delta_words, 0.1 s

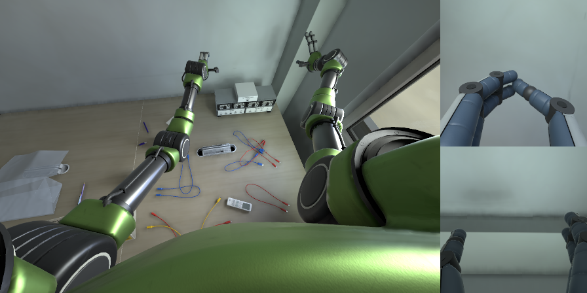R 461 469 858, -24 -1 97, -10 -99 -3, 126, tips 0 -75 145, 12 74 146, -12 74 147. L -77 473 798, 12 0 99, 0 100 0, 0, tips 0 7 143, 12 -4 146, -12 -4 146. Base. Head -12 62. Camera 1735, 0 88 47, 100 0 0

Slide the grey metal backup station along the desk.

R right 6 down 2 away 4 tipaway 0 close 1t500502500i500498500m500498500 L right 5 away 6 open 1t500501501i500499500m500499500 B500500500 E499500
